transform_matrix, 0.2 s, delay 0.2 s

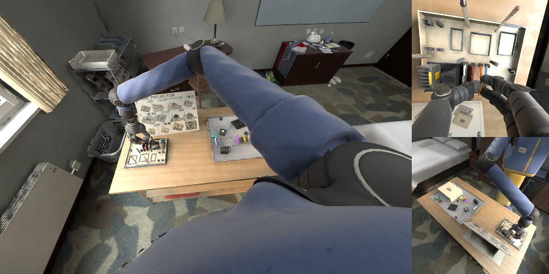R 800 123 885, 3 8 -100, 29 95 8, 0, tips 0 -10 176, 15 11 178, -15 10 178. Base. Head -26 53. Camera 126 -35 1646, 54 -26 -80, -43 -90 0
matrix: -0.955 0.295 0.035 0.800 0.297 0.952 0.075 0.123 -0.011 0.082 -0.997 0.885; gripper: 0.000; thumb: 0.000 -0.010 0.176; index: 0.015 0.011 0.178; middle: -0.015 0.010 0.178
base: 0.000 0.000 0.000
head: -0.446 0.920

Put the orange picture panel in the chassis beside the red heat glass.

matrix: -0.955 0.295 0.027 0.801 0.296 0.955 0.035 0.125 -0.015 0.041 -0.999 0.875; thumb: 0.000 0.001 0.171; index: 0.015 0.001 0.174; middle: -0.015 0.000 0.174
